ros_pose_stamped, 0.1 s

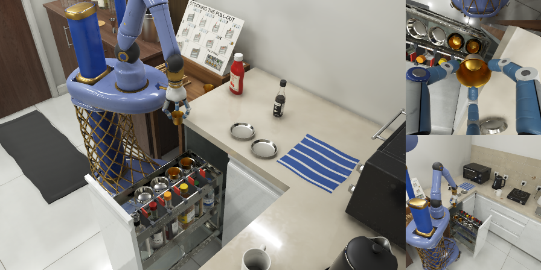R 342 -73 540, 0 1 -100, 52 86 1, 53, tips 0 -34 146, 30 17 146, -30 17 146. Base. Camera 980 -1164 1480, -33 69 -65, 90 43 1
pose: {position: {x: 0.3416, y: -0.0727, z: 0.5405}, orientation: {x: -0.269, y: -0.963, z: -0.006, w: 0.003}}
gripper: {position: 0.0527}
thumb: {thumb_x: 0.0000, thumb_y: -0.0338, thumb_z: 0.1463}
index: {index_x: 0.0304, index_y: 0.0169, index_z: 0.1461}
middle: {middle_x: -0.0299, middle_y: 0.0170, middle_z: 0.1462}
base: {forward: 0.0000, left: 0.0000, turn_left: 0.000}

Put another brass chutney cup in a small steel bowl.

pose: {position: {x: 0.3381, y: -0.1187, z: 0.5083}, orientation: {x: -0.278, y: -0.961, z: -0.003, w: 0.000}}
gripper: {position: 0.0377}
thumb: {thumb_x: 0.0000, thumb_y: -0.0275, thumb_z: 0.1445}
index: {index_x: 0.0240, index_y: 0.0123, index_z: 0.1441}
middle: {middle_x: -0.0229, middle_y: 0.0128, middle_z: 0.1441}
base: {forward: 0.0001, left: 0.0002, turn_left: 0.000}
